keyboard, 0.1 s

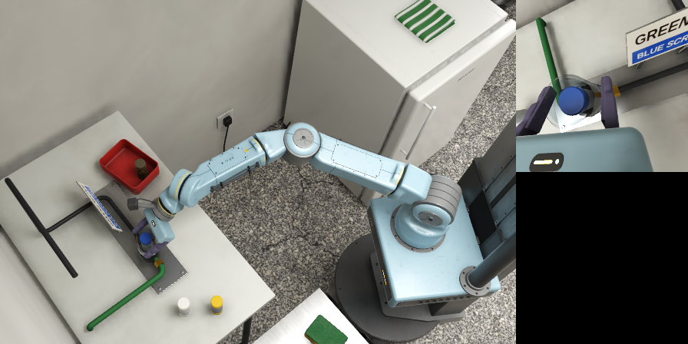R -245 1473 629, -69 63 -37, -48 -1 88, 67. Base. Camera 1583, 4 87 49, 100 -5 0

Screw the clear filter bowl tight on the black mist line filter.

> a1 r1 s3 q5
